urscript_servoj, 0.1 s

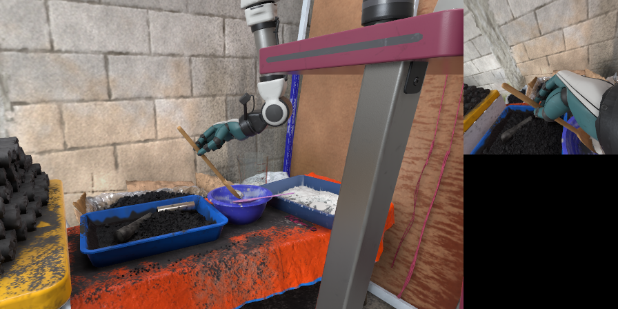R joints -16 72 -9 113 -26 -72 67, 838 113 229, 16 77 -61, 99 -13 8, 6, tips 15 35 124, 24 56 125, 6 56 126, -10 43 56. Camera 46 496 392, 84 -51 -20, -53 -85 -3
servoj([-0.2863, 1.2638, -0.1552, 1.9670, -0.4479, -1.2555, 1.1679])
rq_move(238)
set_thumb([0.015, 0.035, 0.124])
set_index([0.024, 0.056, 0.125])
set_middle([0.006, 0.056, 0.126])
set_ring([-0.010, 0.043, 0.056])

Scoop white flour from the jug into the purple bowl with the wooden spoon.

servoj([-0.1656, 1.2992, -0.1346, 1.9467, -0.5899, -1.3794, 1.2634])
rq_move(255)
set_thumb([0.017, 0.055, 0.116])
set_index([0.022, 0.047, 0.121])
set_middle([0.005, 0.046, 0.121])
